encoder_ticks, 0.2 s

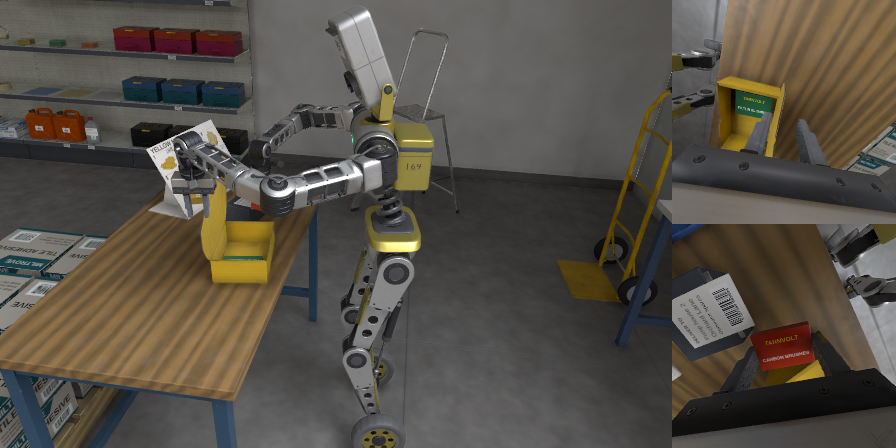R joints 77 42 -92 106 77 -83 6, 417 -159 919, 0 0 -100, -85 52 0, 72. L joints 83 31 -66 69 81 -103 -54, 552 201 1067, 0 -9 -100, 100 1 0, 35. Torso joints 471. Base. Camera 202 1471 1723, -3 -88 -48, -100 2 3
2919,2528,1004,3252,2929,1108,2117,72,2989,2404,1293,2836,2969,874,1435,35,471,0,0,2048

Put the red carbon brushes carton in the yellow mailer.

2933,2406,991,3167,2935,1113,2030,71,2986,2405,1293,2836,2968,877,1435,35,473,0,0,2048
